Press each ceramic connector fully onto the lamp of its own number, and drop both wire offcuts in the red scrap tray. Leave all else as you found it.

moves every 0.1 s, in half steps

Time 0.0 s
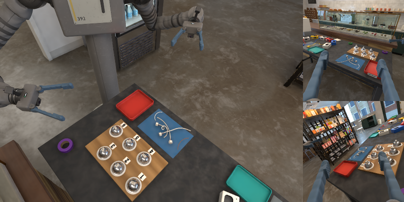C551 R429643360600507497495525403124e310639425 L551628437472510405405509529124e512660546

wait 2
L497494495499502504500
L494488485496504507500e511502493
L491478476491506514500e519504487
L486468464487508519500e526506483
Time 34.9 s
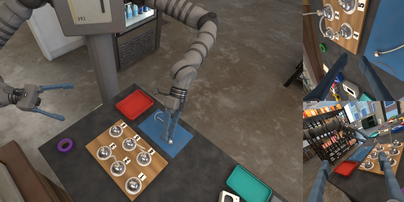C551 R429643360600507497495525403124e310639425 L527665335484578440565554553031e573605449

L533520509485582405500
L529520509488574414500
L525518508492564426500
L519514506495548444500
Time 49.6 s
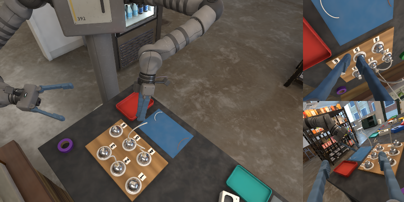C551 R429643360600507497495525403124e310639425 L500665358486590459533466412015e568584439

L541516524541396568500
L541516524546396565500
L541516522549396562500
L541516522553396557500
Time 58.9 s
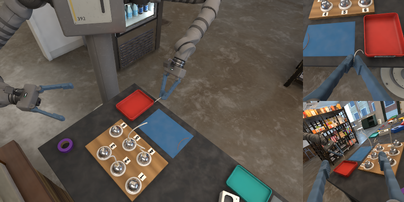C551 R429643360600507497495525403124e310639425 L524674393465576446437524574000e585592496

hold
L496494499500500500500
hold
hold
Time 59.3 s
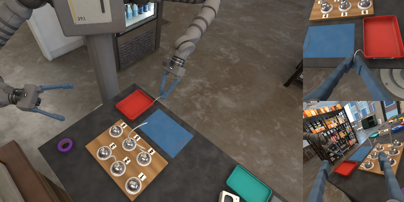C551 R429643360600507497495525403124e310639425 L523672393465576446437524574000e585592496

hold
hold
hold
hold
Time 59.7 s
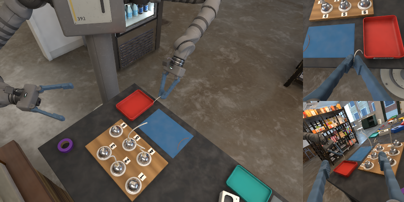C551 R429643360600507497495525403124e310639425 L523672393465576446437524574000e585592496

hold
hold
hold
hold
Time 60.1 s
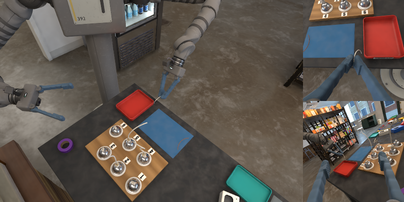C551 R429643360600507497495525403124e310639425 L523672393465576446437524574000e585592496

hold
hold
hold
hold
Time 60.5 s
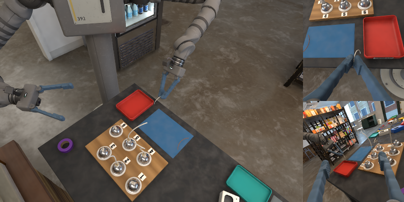C551 R429643360600507497495525403124e310639425 L523672393465576446437524574000e585592496

hold
hold
hold
hold
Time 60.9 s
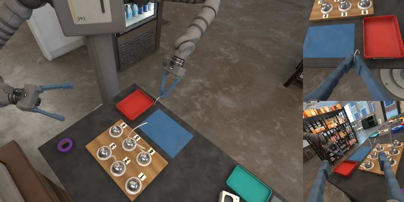C551 R429643360600507497495525403124e310639425 L523672393465576446437524574000e585592496

hold
hold
hold
hold
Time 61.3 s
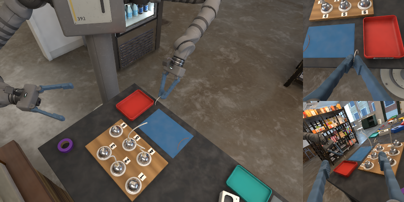C551 R429643360600507497495525403124e310639425 L523672393465576446437524574000e585592496

hold
hold
hold
hold
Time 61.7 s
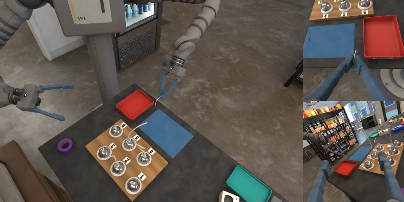C551 R429643360600507497495525403124e310639425 L523672393465576446437524574000e585592496

hold
hold
hold
L489498501501504503500
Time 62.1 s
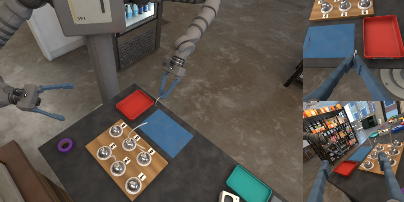C551 R429643360600507497495525403124e310639425 L523672393465576446437524574000e585592496

L477494501503508509500
L451486501506516519500
L429482500510526528500
L401484501513536538500
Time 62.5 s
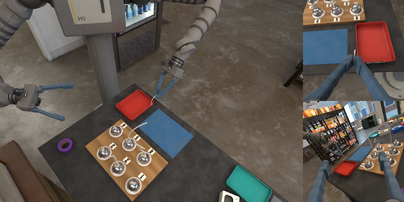C551 R429643360600507497495525403124e310639425 L516671393453574452443515580000e585592493

L384496502513540544500e497508417
L392518501510534539500
L413538501505524529500
L443548500
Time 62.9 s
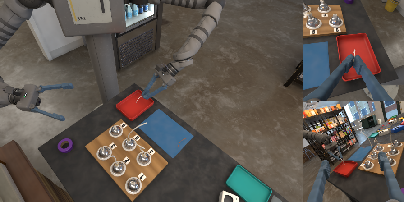C551 R429643360600507497495525403124e310639425 L500673393433566466456501590000e584594481

L464544501502506507524
hold
L491514501500500500500
L497506501
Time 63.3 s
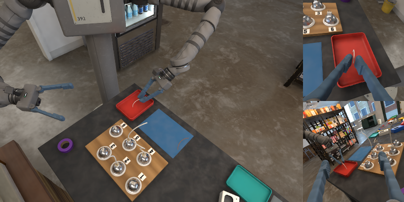C551 R429643360600507497495525403124e310639425 L497678393431565468458500591018e583597476

hold
hold
hold
hold
L506486502
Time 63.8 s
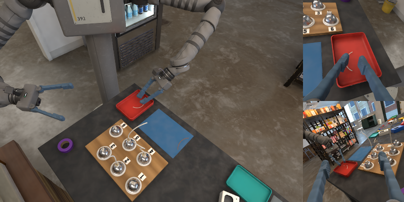C551 R429643360600507497495525403124e310639425 L497678393431565468457500590024e583597476

L516468503500500500492
L537446491499504491500
L557434472498510480491
L578444435495520465500
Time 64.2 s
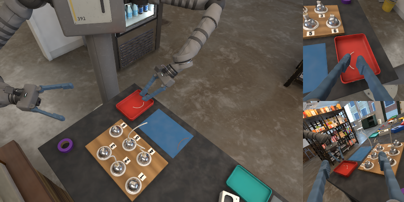C551 R429643360600507497495525403124e310639425 L501672393433567468459502591015e584594479

L593466400495530450500
L602488375496538440500e471456375
L608498363498542436500e457454354
L608504361500544435500
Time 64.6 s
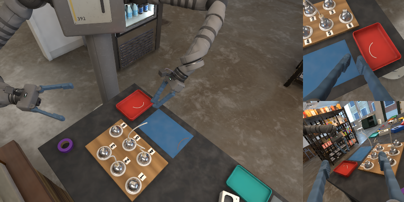C551 R429643360600507497495525403124e310639425 L516668376448582477478513597015e581589464

L609508359504544436500
L609512359506546437500
L606516360510548438500
L605520364511548440500
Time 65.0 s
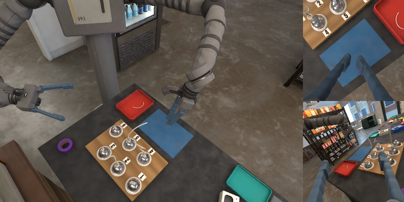C551 R429643360600507497495525403124e310639425 L533670355473596489506514599015e569585440

L598522374514546446500
L577518399512538456500
L555514427511528468500
L531508457
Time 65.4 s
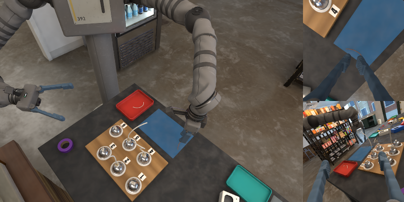C551 R429643360600507497495525403124e310639425 L546672338495600499530502595015e550588420

L516506478502508488500
hold
hold
hold
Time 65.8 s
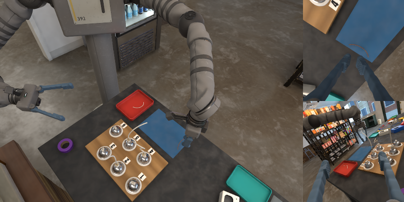C551 R429643360600507497495525403124e310639425 L548673335500600500533500594015e546590416

hold
hold
Le503510503
Le506524506
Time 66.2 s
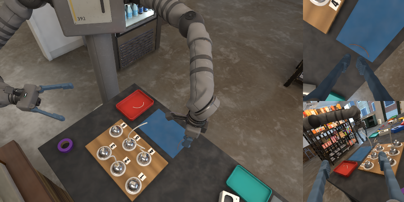C551 R429643360600507497495525403124e310639425 L548673335500600500533500594015e546590416

Le508538507
Le506546508
Le504548508
L502502501e502550507
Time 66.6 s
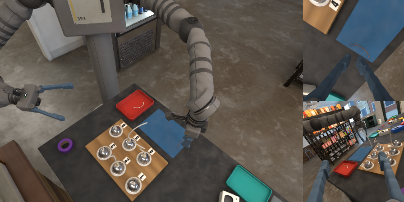C551 R429643360600507497495525403124e310639425 L548673335500600500533500594015e547596417

L502502501500500500500e498550506
Le494550504
Le491550503
Le487550502
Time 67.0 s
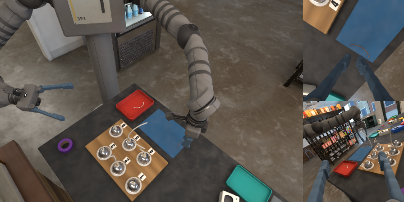C551 R429643360600507497495525403124e310639425 L548673335500600500533500594015e546604418

Le483550501
L499502502e479548500
Le476548496
Le472546495
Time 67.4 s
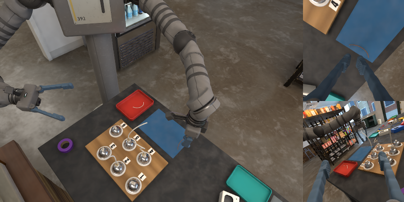C551 R429643360600507497495525403124e310639425 L548673335500600500533500594015e543611418

Le468544494
Le463542492
Le461538491
Le458536488
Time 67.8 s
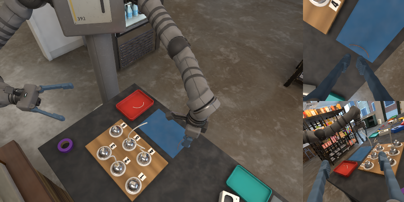C551 R429643360600507497495525403124e310639425 L548673335500600500533500594015e538618417

Le456532488
Le452528486
Le450524486
Le447522483
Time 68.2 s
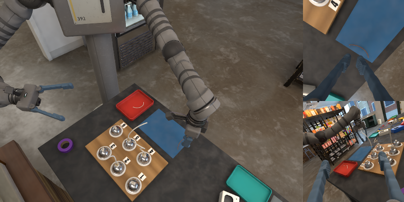C551 R429643360600507497495525403124e310639425 L548673335500600500533500594015e533622416

Le435522479
Le422524475
Le407524470
Le401522468
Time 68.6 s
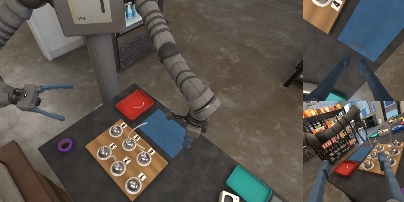C551 R429643360600507497495525403124e310639425 L548672334500600499533501594015e529623414

L494518511
L488524511
L477540513
L468552513
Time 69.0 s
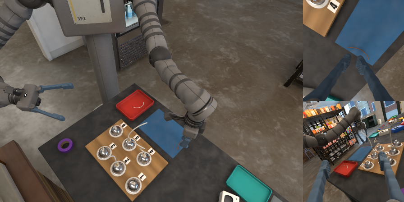C551 R429643360600507497495525403124e310639425 L546676336500600500533500594015e519627412

L468558513
L474556510
L483548507
L490538505
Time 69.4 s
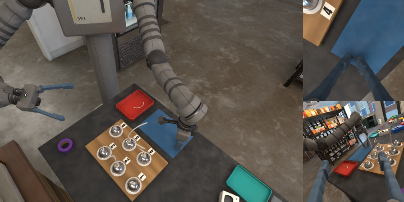C551 R429643360600507497495525403124e310639425 L542684337500600500533500594015e516634415

L497526503
hold
L501506504500498500500
L505506510500494500500
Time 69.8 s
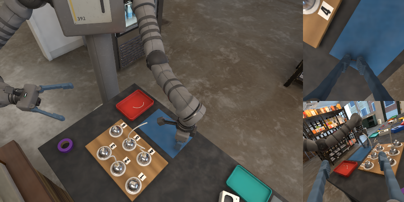C551 R429643360600507497495525403124e310639425 L542686337500600500533500595015e516635416

L511506518500488500500
L518506529502480501500
L524506537502474501500
L528506543502470501500
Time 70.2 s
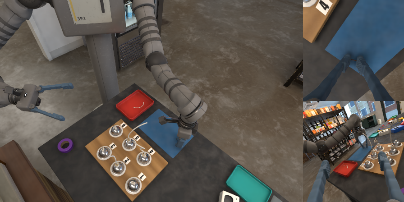C551 R429643360600507497495525403124e310639425 L544686341500600499523501597015e515638417

L529506545502466501500
L531506546502466501500
L531506546503466499500
L531506546503466499500
